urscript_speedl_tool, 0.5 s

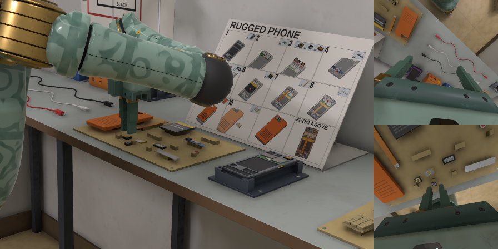R -115 385 1259, 1 100 0, 58 0 -81, 17. L -306 122 1540, 1 100 0, -93 1 37, 110. Camera 429, 1 29 96, 100 -4 0

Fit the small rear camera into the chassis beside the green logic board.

speedl(in_tool([-0.008, -0.008, 0.026, 0.01, -0.01, 0.03]), a=5) # right
rq_move(215) # right
speedl(in_tool([0.000, 0.000, 0.000, 0.00, 0.00, 0.00]), a=5) # left
rq_move(0) # left
